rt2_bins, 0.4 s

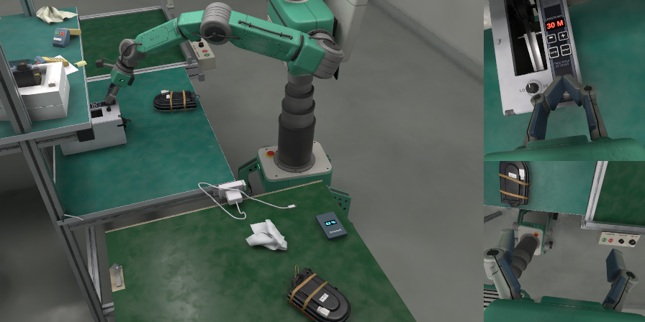R 487 -247 350, 0 0 -100, 0 -100 0, 116. L 762 80 137, 56 6 -83, 12 -99 0, 0. Base. Camera 540 1581 1070, -14 -74 -65, -98 19 -1

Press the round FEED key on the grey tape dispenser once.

0 128 128 128 128 128 128 0 126 128 135 128 129 128 215 128 128 128
